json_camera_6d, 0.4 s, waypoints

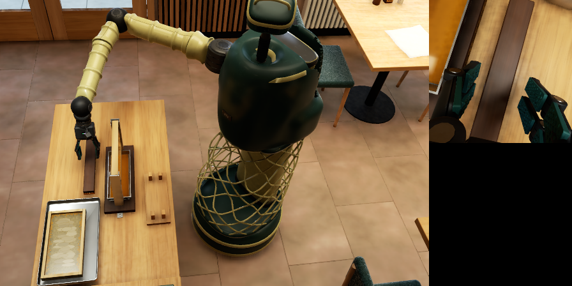R -568 49 1929, -1 88 48, -99 7 -15, 66. Base. Camera 1622, 7 -64 -77
{"arm": {"position": [-0.568, 0.049, 1.929], "rotation": [0.162, 0.474, -0.866, -0.987, 0.071, -0.146], "gripper": 0.066}, "base": [0.000, 0.000, 0.000]}

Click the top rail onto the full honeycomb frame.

{"arm": {"position": [-0.569, 0.060, 1.943], "rotation": [0.161, 0.472, -0.867, -0.987, 0.066, -0.148], "gripper": 0.066}, "base": [0.000, 0.000, 0.000]}
